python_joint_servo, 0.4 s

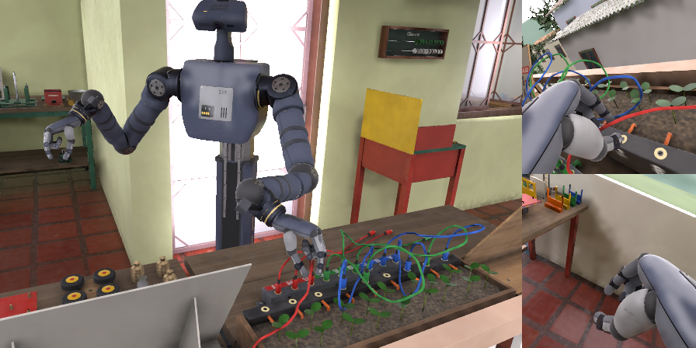R joints -11 37 32 140 30 -89 51, 419 -413 214, 36 16 -92, 74 -65 17, 15, tips 15 25 124, 15 68 126, 6 43 74, -10 40 66, -21 39 59. L joints 41 24 -26 71 -27 -95 97, 656 452 125, 29 37 -88, 1 -92 -38, 6, tips 15 -33 125, 15 -63 125, 6 -44 74, -10 -40 66, -21 -39 59. Torso joints 719. Base. Camera 1451 557 611, -91 -26 -32, -29 96 4
right.servo_j([-0.196, 0.640, 0.557, 2.441, 0.532, -1.547, 0.890])
right.gripper.move(0.015)
right.move_thumb(0.015, 0.025, 0.124)
right.move_index(0.015, 0.068, 0.126)
right.move_middle(0.006, 0.043, 0.074)
right.move_ring(-0.010, 0.040, 0.066)
right.move_little(-0.021, 0.039, 0.059)
left.servo_j([0.724, 0.422, -0.458, 1.241, -0.463, -1.665, 1.697])
left.gripper.move(0.006)
left.move_thumb(0.015, -0.033, 0.125)
left.move_index(0.015, -0.063, 0.125)
left.move_middle(0.006, -0.044, 0.074)
left.move_ring(-0.010, -0.040, 0.066)
left.move_little(-0.021, -0.039, 0.059)
torso.move(0.719)
base.move(0.000, 0.000, 0.000)

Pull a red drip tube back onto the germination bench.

right.move_ring(-0.010, 0.041, 0.065)
left.gripper.move(0.000)
left.move_thumb(0.015, -0.041, 0.125)
left.move_index(0.017, -0.055, 0.125)
left.move_little(-0.021, -0.040, 0.060)
